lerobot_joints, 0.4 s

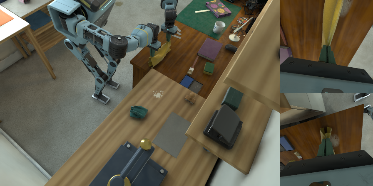R joints 113 11 -101 92 -101 79 5, 496 -2 849, 13 -3 -99, -97 21 -13, 2. L joints 124 38 -115 99 86 -64 -39, 539 201 848, 13 -2 -99, -97 20 -13, 3. Torso joints 410. Base. Camera 792 -906 1827, -20 49 -85, 90 44 4
{"right_j1.pos": 113.2, "right_j2.pos": 11.3, "right_j3.pos": -101.1, "right_j4.pos": 92.0, "right_j5.pos": -101.3, "right_j6.pos": 79.0, "right_j7.pos": 5.2, "right_grip.pos": 2, "left_j1.pos": 123.8, "left_j2.pos": 38.1, "left_j3.pos": -115.4, "left_j4.pos": 99.3, "left_j5.pos": 86.1, "left_j6.pos": -64.1, "left_j7.pos": -39.5, "left_grip.pos": 2, "t1.pos": 409.9, "forward.pos": 0.0, "left.pos": 0.0, "turn_left.pos": 0.0}

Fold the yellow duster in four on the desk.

{"right_j1.pos": 111.2, "right_j2.pos": 7.2, "right_j3.pos": -109.8, "right_j4.pos": 104.4, "right_j5.pos": -120.6, "right_j6.pos": 80.8, "right_j7.pos": 26.7, "right_grip.pos": 0, "left_j1.pos": 119.1, "left_j2.pos": 46.8, "left_j3.pos": -120.2, "left_j4.pos": 117.5, "left_j5.pos": 54.7, "left_j6.pos": -56.7, "left_j7.pos": -17.0, "left_grip.pos": 0, "t1.pos": 409.9, "forward.pos": -0.1, "left.pos": 0.0, "turn_left.pos": 0.0}
